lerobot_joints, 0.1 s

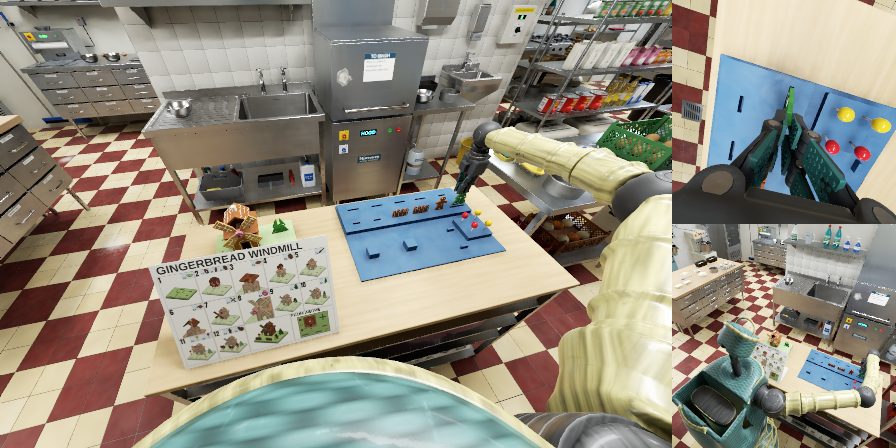R joints 96 57 71 63 99 79 -91, 856 -639 965, 0 0 -100, -100 -10 0, 6. Torso joints 714. Base. Head -8 45. Camera 131 -13 1564, 70 -10 -71, -14 -99 0
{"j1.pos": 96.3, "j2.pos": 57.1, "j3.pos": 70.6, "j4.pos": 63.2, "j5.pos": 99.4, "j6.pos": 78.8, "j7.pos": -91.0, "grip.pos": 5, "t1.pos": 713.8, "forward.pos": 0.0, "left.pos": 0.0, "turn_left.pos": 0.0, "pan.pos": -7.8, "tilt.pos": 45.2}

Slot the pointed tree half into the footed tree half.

{"j1.pos": 96.4, "j2.pos": 56.6, "j3.pos": 70.5, "j4.pos": 63.2, "j5.pos": 99.5, "j6.pos": 78.9, "j7.pos": -89.7, "grip.pos": 0, "t1.pos": 714.0, "forward.pos": 0.0, "left.pos": 0.0, "turn_left.pos": 0.0, "pan.pos": -7.9, "tilt.pos": 45.2}
